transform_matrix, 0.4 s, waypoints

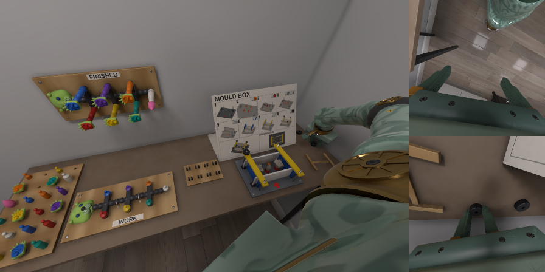R 229 -820 17, -3 -37 -93, 100 -8 0, 25. L 252 436 130, 2 -2 -100, -99 13 -2, 110. Base. Head -36 44. Camera 131 -48 582, 58 -42 -70, -59 -81 0
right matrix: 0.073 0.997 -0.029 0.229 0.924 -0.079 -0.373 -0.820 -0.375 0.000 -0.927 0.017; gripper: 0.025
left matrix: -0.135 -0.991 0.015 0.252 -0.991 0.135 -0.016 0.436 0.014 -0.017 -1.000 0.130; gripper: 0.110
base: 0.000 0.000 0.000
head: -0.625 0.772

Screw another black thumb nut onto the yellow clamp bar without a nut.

right matrix: -0.266 0.964 0.026 0.230 0.921 0.262 -0.289 -0.779 -0.285 -0.053 -0.957 0.070; gripper: 0.015
